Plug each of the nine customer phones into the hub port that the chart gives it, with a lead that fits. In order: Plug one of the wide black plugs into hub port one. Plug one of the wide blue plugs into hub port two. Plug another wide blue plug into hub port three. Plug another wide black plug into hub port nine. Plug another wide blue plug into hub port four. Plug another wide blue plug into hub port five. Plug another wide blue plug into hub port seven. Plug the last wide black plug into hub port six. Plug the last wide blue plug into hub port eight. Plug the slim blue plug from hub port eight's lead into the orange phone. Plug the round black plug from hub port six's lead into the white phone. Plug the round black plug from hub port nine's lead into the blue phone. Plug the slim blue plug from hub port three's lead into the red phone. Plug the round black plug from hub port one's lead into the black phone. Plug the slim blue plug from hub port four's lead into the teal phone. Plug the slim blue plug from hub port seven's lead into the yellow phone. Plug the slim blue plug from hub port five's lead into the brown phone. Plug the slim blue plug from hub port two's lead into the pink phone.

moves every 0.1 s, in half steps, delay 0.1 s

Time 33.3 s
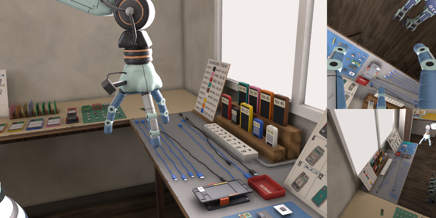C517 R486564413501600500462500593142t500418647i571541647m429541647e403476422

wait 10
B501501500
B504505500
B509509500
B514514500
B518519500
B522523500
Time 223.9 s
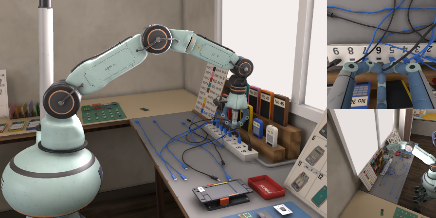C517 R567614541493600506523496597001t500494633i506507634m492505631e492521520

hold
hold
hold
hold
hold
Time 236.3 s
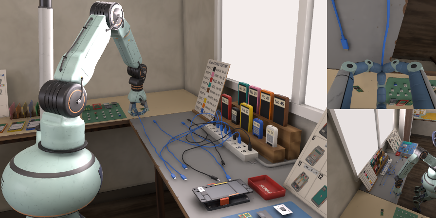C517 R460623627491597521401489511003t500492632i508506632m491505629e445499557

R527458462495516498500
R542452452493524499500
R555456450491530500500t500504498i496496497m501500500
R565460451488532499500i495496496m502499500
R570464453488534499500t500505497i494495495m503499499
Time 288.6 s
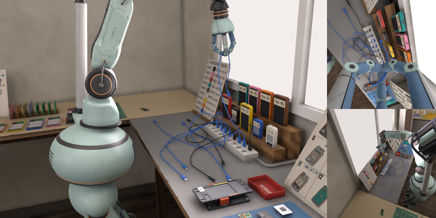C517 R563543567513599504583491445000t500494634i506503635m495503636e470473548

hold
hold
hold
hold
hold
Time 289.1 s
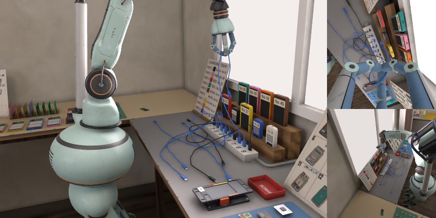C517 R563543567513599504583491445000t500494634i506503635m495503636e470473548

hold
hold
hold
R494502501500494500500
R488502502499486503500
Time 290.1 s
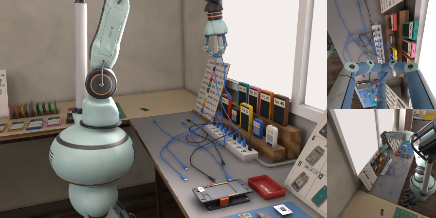C517 R555545568508600504595493468000t500494634i506503635m495503636e466471548

R460506506495464507500
R458506507495464507500
R458508507495464507500
R458508507497464506500
R461508507498464505500
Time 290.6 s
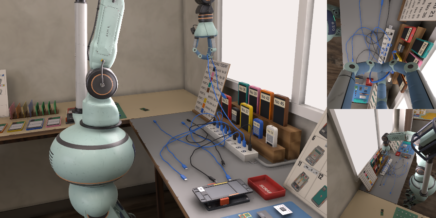C517 R543547570502600500600498503000t500494634i506503635m495503636e460470547

R459510508499462503500
R460514510499462503500
R461514512499462503500
R461514512501462502500
R461514512500464500500
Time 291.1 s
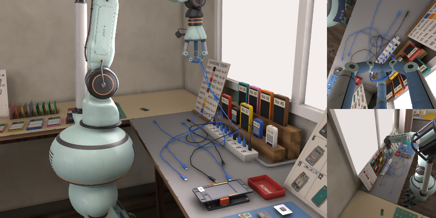C517 R532550573500600499592500539000t500494634i506503635m495503636e452468546

R461514512500464500500
R462514514501464502500
R462514514501462502500
R462516514500462500500
R465520515500464500500
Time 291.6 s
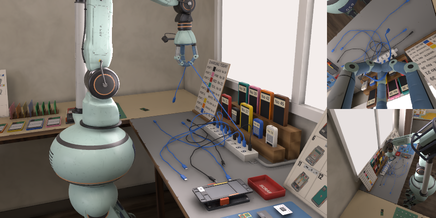C517 R521554576500600500573500569000t500494634i506503635m495503636e445467543

R470530521500464500500
R474542528501462502500
R480552534501462502500
R483556536500464500500
R485556535500466500500
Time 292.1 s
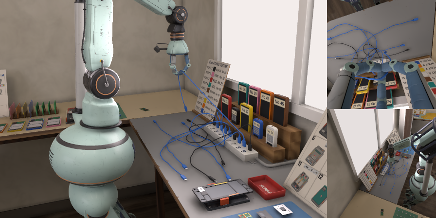C517 R514566583500600499544501590000t500494634i506503635m495503636e445467543

R485556531502468499500
R488552525502476499500
R493548520500486500500
R495542516500494500500
R497536511
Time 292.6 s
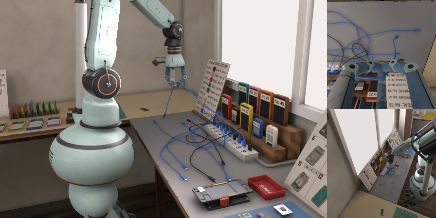C517 R511580590500600499523501597000t500494634i506503635m495503636e452468548

R497528506
R497518504
R499508503
hold
R500500500
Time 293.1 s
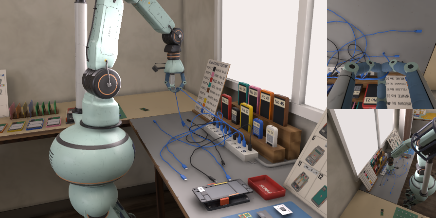C517 R510586592500600499523501597000t500494634i506503635m495503636e456469550

hold
hold
hold
hold
hold
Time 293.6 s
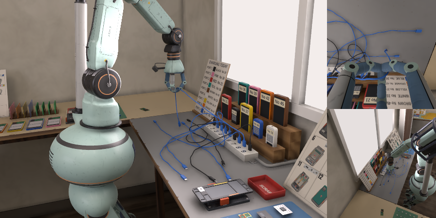C517 R510586592500600499523501597000t500494634i506503635m495503636e456469550

hold
hold
hold
hold
hold
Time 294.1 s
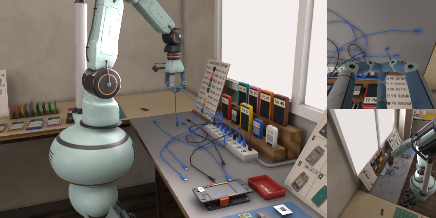C517 R510586592500600499523501597000t500494634i506503635m495503636e456469550

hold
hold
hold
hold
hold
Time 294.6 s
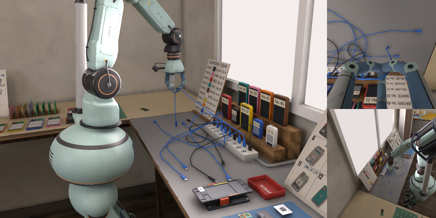C517 R510586592500600499523501597000t500494634i506503635m495503636e456469550

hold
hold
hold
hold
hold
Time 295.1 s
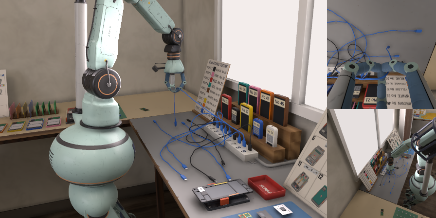C517 R510586592500600499523501597000t500494634i506503635m495503636e456469550

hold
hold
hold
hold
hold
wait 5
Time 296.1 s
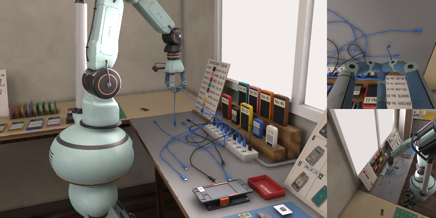C517 R510586592500600499523501597000t500494634i506503635m495503636e456469550

R501504497
R502510492
R504518482
R505526472
R509530461
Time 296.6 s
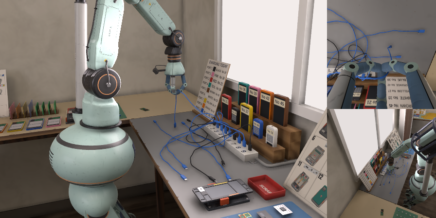C517 R511589589500600499523501597000t500494634i506503635m495503636e457469551

R510530456
R510532451500500500500
R509532450
R509534450500500500500
R508536452
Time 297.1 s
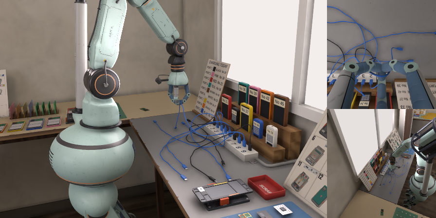C517 R514598576500600500523500597000t500494634i506503635m495503636e461470551

R508540455
R507544458
R507546462
R506544465
R504540470
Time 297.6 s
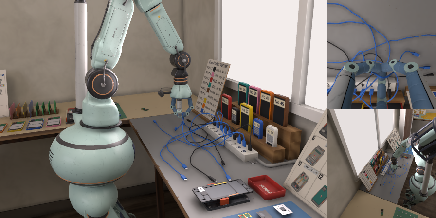C517 R516609564500600500523500597000t500494634i506503635m495503636e470473551

R503538476
R500528484
R501518490t500508494
R508512498t500500497i497498495m504497494
R515510503t500501497i497499496m502498495
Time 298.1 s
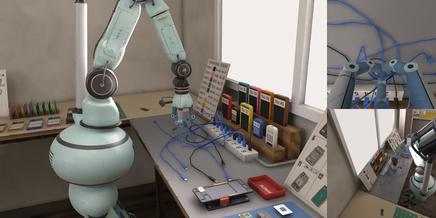C517 R517617559500600500523500597000t500494634i506503635m495503636e478477551

R519508506t500487499i511507498m488507497
R516506505t500476501i522513501m477513500
R508502502t500474504i523513504m477513504
R503500501t500484503m484509504
hold
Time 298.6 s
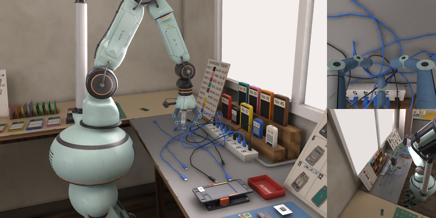C517 R521619560500600499523501597045t500468635i527515636m474515636e482479552

hold
hold
R500488500t500504498i495497496m505498496
R498472501t500513496i490494496m510494496
R499452503i490495497
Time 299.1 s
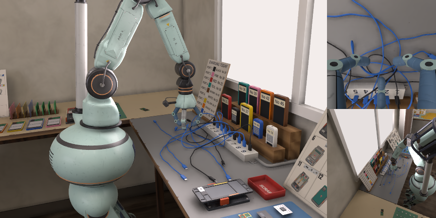C517 R521617560500600499523500597048t500468635i528516635m472516635e481478552

R499434503t500507498i490495499m508495499
R498420505i495497499m505497499
R498414505t500502500i495497500m505497500
R498412505t500506500i496498500m505497500
R498414505t500504500
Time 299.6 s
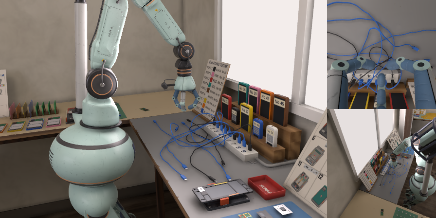C517 R520597562501600500523500597024t500478632i517510633m483510633e464471548

R500418504t500504500i498499500
R500426504t500500499i497498498m503499498
R499446503t500502498i495497497m505497497
R501468502t500501500i501500500m499500500
R501486502t500501501i502501501m498501501
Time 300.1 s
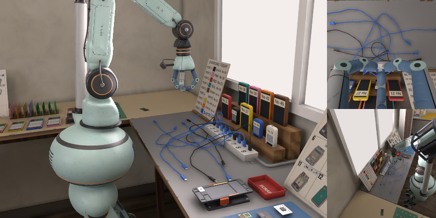C517 R520578563501600500523500597013t500483631i512507631m488507631e449468545

hold
R500500500
hold
hold
R499510498e500508500
R497526499e500524500
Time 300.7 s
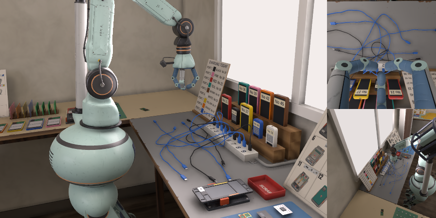C517 R520577563500600500523500597017t500483632i514508632m486508632e448467544

R497540499e500542500
R497546499500500500500e500550500
R499548498e500550500
R503546501e500546500
R504540503e497542499
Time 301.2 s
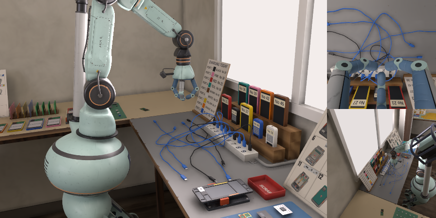C517 R519589562500600499523501597017t500483632i514508632m486508632e449478545

R501536502e497542499
R500536500e497540499
R502536499e497540499
R502538499e498540501
R500540500e500540500
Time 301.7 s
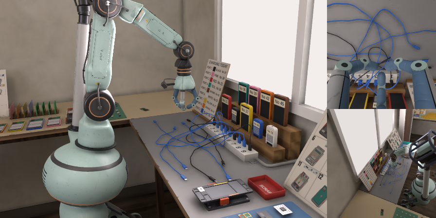C517 R520600563500600500523500597017t500483632i514508632m486508632e448489545

R501538502e498538501
R501526502e493536499
hold
hold
R502502499
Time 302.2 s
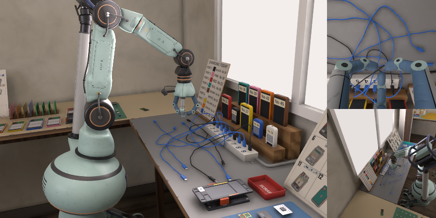C517 R520606563500600500523500597017t500483632i514508632m486508632e447499544

R502504499500500500500
R500502500
hold
R498500505502496499500
R495500512501490497500
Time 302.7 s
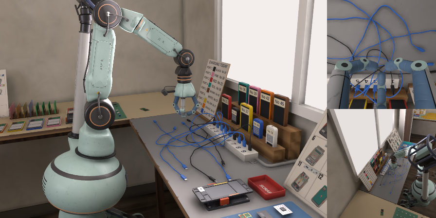C517 R520606563500600500523500597017t500483632i514508632m486508632e448498544

R492502523503480496500
R490502533503472496500
R489500538503468494500
R488500541505466493500
R485502540504466495500
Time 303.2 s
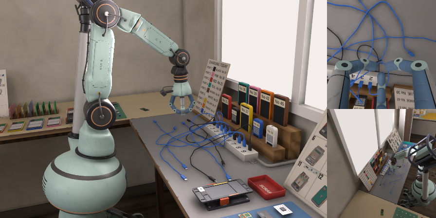C517 R517606571505600503500497600017t500483632i514508632m486508632e445498544

R488504541504466495500
R487508539506464494500
R488514536506464494500
R489520535507466496500
R491526534508466498500
